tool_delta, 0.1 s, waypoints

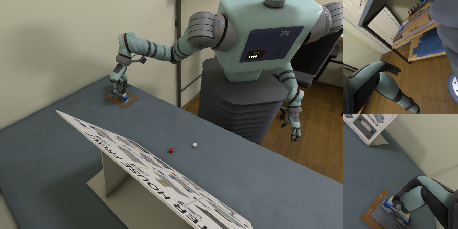R -238 421 616, 0 100 0, -65 0 -76, 5, tips 13 26 104, 14 49 105, 6 38 53. L 602 715 595, 0 100 1, -12 -1 99, 81, tips 13 10 103, 18 -89 104, 3 -90 105. Base. Camera 1286, -3 68 73, 100 4 0

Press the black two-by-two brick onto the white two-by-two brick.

R501498501500500501495t501512496i502489496m500500501 L501500500501500500500 B500500500
